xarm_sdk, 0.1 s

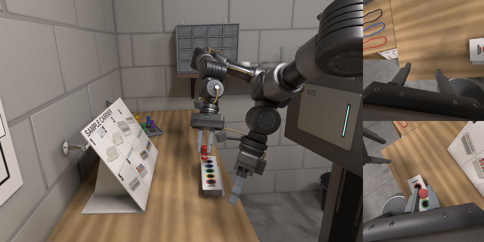R 501 -107 140, 30 45 -84, 84 -55 0, 21. L 499 106 102, 39 12 -91, -53 -78 -33, 63. Camera 767 584 483, -25 -92 -31, -96 27 -3
right.set_servo_cartesian([500.9, -106.7, 139.6, 179.9, -32.7, 56.7])
right.set_gripper_position(162)
left.set_servo_cartesian([499.1, 106.0, 101.9, -160.1, -14.2, -39.5])
left.set_gripper_position(485)

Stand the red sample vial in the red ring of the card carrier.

right.set_servo_cartesian([491.9, -70.4, 118.1, 180.2, -33.0, 60.2])
right.set_gripper_position(102)
left.set_servo_cartesian([499.2, 105.5, 101.8, -160.1, -14.2, -39.5])
